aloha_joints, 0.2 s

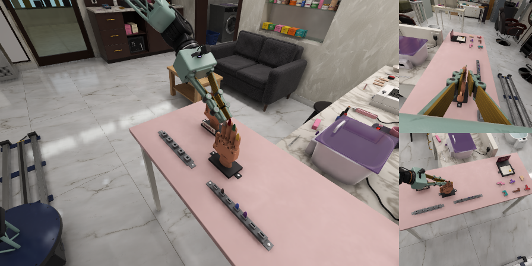R joints 17 63 71 -71 54 -57, 958 -552 1043, 1 -80 -60, -100 0 -1, 15. Torso joints 265. Camera 571 -895 1395, 49 58 -65, 79 -62 3
[0.295, 1.107, 1.241, -1.246, 0.940, -0.994, 0.08, 0.265]

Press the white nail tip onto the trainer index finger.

[0.295, 1.108, 1.240, -1.245, 0.939, -0.995, 0.09, 0.265]
